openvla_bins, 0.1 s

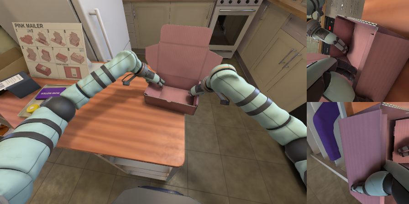R 230 -43 575, 48 6 87, -87 10 48, 5, tips 14 45 103, 17 65 105, 4 61 104. L 10 -93 602, 14 17 98, -95 -26 18, 45, tips 13 -12 105, 18 -73 105, 3 -66 105. Base. Head 9 38. Camera 1264, -4 -62 -78

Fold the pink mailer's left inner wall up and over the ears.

128 128 128 128 128 128 0 128 128 128 128 128 128 128 128 128 127 128 131 132 130 129 132 128 127 128 128 128 128 128 128 128 128 128 128 128 128
